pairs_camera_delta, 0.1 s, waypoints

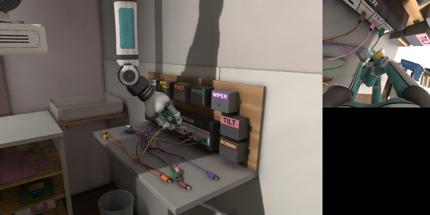R 51 62 856, 65 69 33, 23 24 -94, 13, tips 0 -15 150, -20 6 98, 10 13 147, -5 11 146, 9 3 130. Base. Camera 415, -2 -97 -24

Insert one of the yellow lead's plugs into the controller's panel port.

position x=-6 y=-3 z=+54 rotation rx=+1.3 ry=-12.5 rz=-3.1 grip=-13 thumb thumb_x=+0 thumb_y=+8 thumb_z=-5 index index_x=+0 index_y=+0 index_z=+0 middle middle_x=-1 middle_y=-3 middle_z=-1 ring ring_x=+2 ring_y=-7 ring_z=-4 little little_x=+0 little_y=+0 little_z=+0 | base forward=+0 left=+0 turn_left=+0.0
